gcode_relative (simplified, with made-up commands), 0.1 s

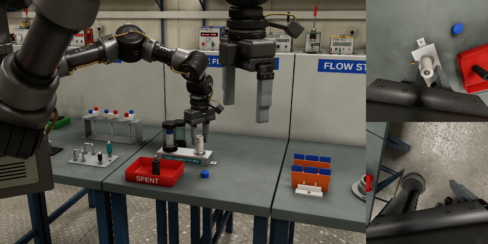R 467 -427 399, 0 0 -100, 0 -100 0, 110. L 652 209 87, 0 0 -100, -96 -28 0, 40. Base. Camera 126 -1021 591, 33 89 -31, 93 -36 -2

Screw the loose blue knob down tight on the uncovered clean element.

T2 G91 G1 X-0.2 Y0.4 Z3.7
